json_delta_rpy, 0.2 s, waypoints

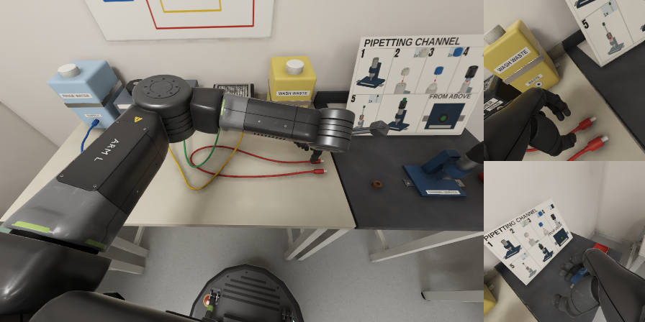R 429 -328 303, 49 42 -76, 52 -84 -13, 29, tips 15 25 125, 24 69 125, 7 69 126, -10 41 66, -22 39 59. L 515 -113 54, 3 -12 -99, -98 -18 0, 29, tips 15 -25 125, 24 -69 126, 6 -69 125, -10 -40 66, -22 -39 59. Base. Head 12 46. Camera 135 13 482, 58 14 -80, 20 -98 -3

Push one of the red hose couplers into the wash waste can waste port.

{"right": {"position": {"x": -0.1, "y": 0.0, "z": 0.0}, "thumb": {"thumb_x": 0.3, "thumb_y": -0.2, "thumb_z": -0.1}, "index": {"index_x": 0.0, "index_y": -0.1, "index_z": 0.0}, "middle": {"middle_x": -0.3, "middle_y": 0.1, "middle_z": -0.4}, "ring": {"ring_x": 0.0, "ring_y": 0.1, "ring_z": -0.5}, "little": {"little_x": 0.4, "little_y": 0.3, "little_z": -0.3}}, "left": {"position": {"x": 5.5, "y": -6.7, "z": -13.3}, "rotation": {"roll": 0.5, "pitch": 0.2, "yaw": 0.5}, "thumb": {"thumb_x": 0.0, "thumb_y": -0.1, "thumb_z": 0.0}, "middle": {"middle_x": 0.0, "middle_y": 0.1, "middle_z": 0.0}, "ring": {"ring_x": 0.0, "ring_y": 0.5, "ring_z": 0.1}, "little": {"little_x": 0.2, "little_y": 0.0, "little_z": 0.1}}, "base": {"forward": -0.1, "left": 0.1, "turn_left": 0.0}}
